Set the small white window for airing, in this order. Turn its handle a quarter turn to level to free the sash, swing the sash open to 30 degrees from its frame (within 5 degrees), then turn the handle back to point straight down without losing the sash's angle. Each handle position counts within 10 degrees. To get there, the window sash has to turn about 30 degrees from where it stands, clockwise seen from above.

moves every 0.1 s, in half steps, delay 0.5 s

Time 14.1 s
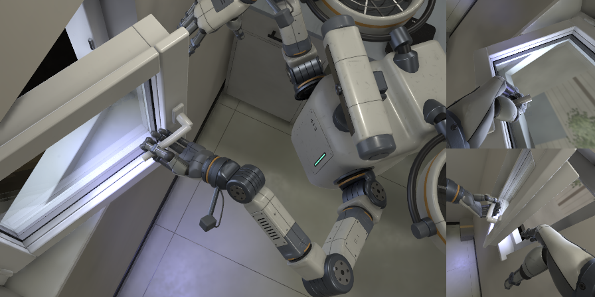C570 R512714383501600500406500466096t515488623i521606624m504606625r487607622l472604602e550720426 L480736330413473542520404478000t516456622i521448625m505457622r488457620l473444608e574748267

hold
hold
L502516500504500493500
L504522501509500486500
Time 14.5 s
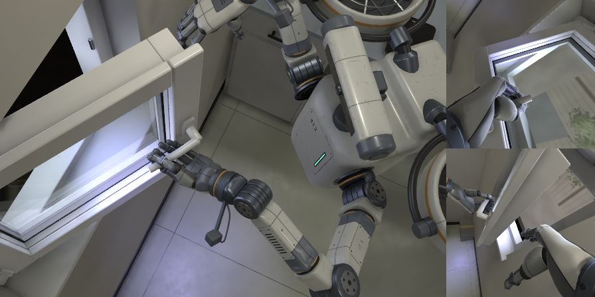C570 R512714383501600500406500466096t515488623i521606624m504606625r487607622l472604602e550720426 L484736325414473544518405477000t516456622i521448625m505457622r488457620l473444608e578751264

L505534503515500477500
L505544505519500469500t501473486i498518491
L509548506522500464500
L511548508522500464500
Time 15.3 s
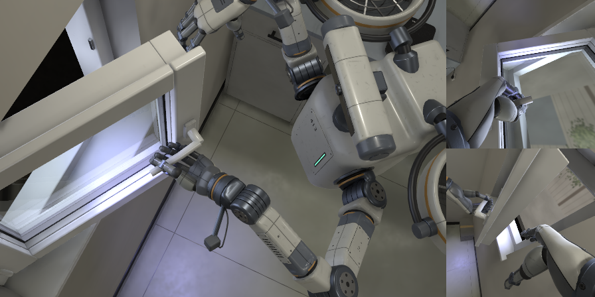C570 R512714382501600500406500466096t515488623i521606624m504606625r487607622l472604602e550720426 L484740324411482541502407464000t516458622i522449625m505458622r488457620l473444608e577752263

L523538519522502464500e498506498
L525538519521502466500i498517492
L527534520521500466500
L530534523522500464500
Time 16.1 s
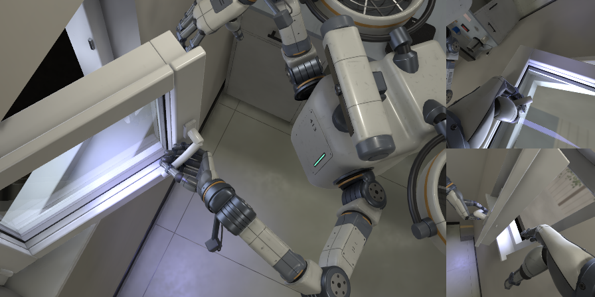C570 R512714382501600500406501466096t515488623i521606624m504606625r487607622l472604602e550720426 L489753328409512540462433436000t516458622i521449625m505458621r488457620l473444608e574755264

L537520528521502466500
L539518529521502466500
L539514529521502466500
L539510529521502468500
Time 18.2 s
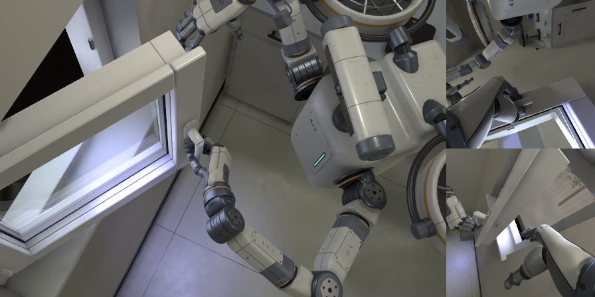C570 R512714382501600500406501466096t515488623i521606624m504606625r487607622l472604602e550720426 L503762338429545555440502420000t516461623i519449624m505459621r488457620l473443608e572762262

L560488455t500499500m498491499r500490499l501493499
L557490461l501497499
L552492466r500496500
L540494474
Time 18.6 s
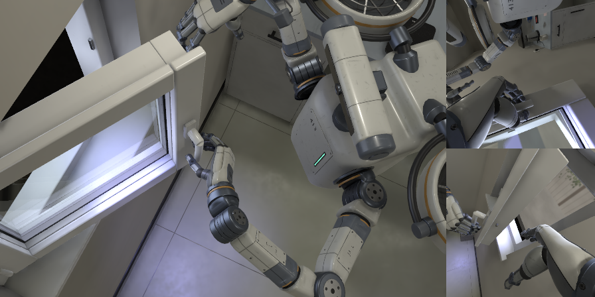C570 R512714383501600500406500466096t515488623i521606624m504606625r487607622l472604602e550720426 L506761337430545555439501421030t515479624i521432626m506436626r487435622l471429610e574762261

L528496481
L515498489
hold
hold
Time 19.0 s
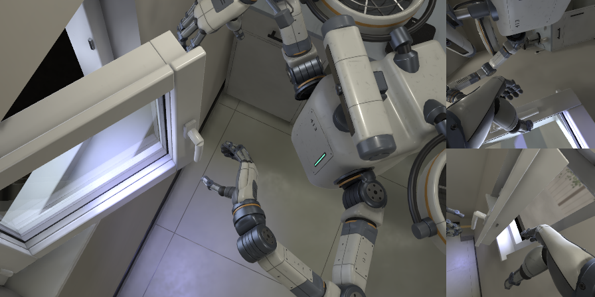C570 R512714382501600500406500466096t515488623i521606624m504606625r487607622l472604602e550720426 L518757327428544555440501420063t515493624i521415626m505416626r487415621l472413610e587764255

hold
hold
hold
hold
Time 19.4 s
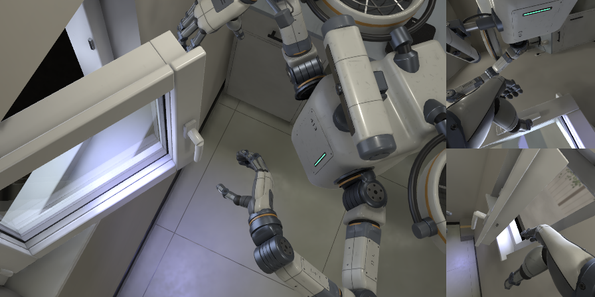C570 R512714382501600500406500466096t515488623i521606624m504606625r487607622l472604602e550720426 L525756323429544555440501420063t515492624i521415626m504415626r487414622l472412609e593765252

hold
hold
hold
hold
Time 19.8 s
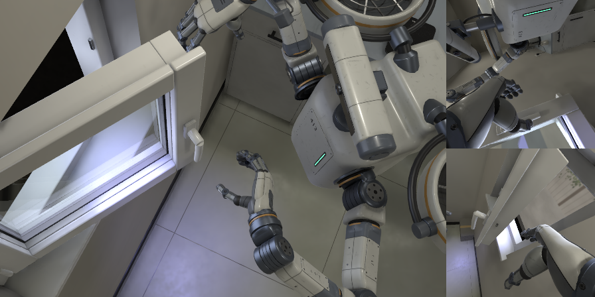C570 R512714383501600500406500466096t515488623i521606624m504606625r487607622l472604602e550720426 L525756323429544555440501420063t515492624i521415626m504415626r487414622l472412609e593765252

hold
hold
hold
hold
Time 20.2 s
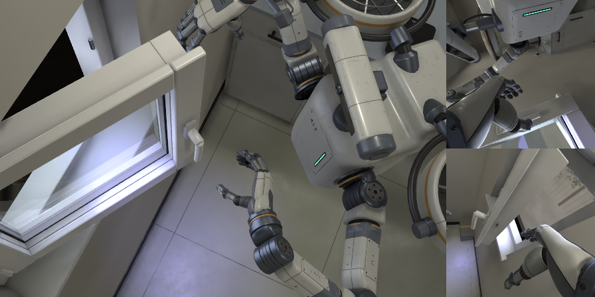C570 R512714383501600500406500466096t515488623i521606624m504606625r487607622l472604602e550720426 L525756323429544555440501420063t515492624i521415626m504415626r487414622l472412609e593765252

hold
hold
hold
hold
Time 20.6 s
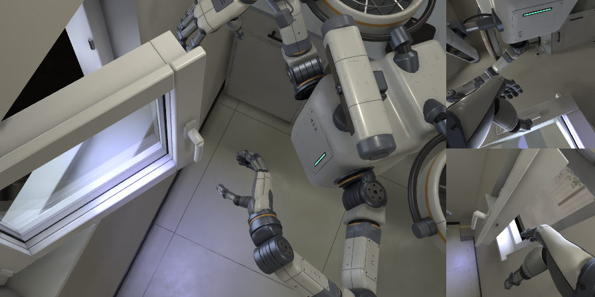C570 R512714383501600500406500466096t515488623i521606624m504606625r487607622l472604602e550720426 L525756323429544555440501420063t515492624i521415626m504415626r487414622l472412609e593765252

done
